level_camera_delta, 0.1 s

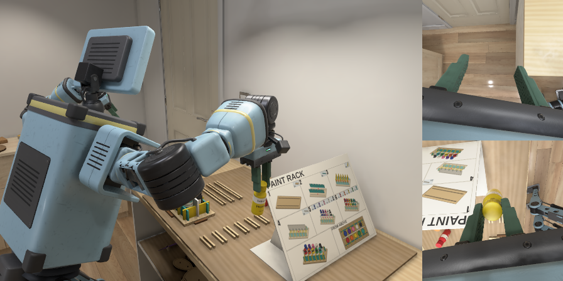R 131 355 712, 5 100 0, -75 4 -65, 27. L -490 312 1454, 38 82 43, 38 29 -88, 70. Base. Camera 651, 0 30 95, 100 1 0

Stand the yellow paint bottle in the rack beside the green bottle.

R483498516502501502473 L500500500500500500500
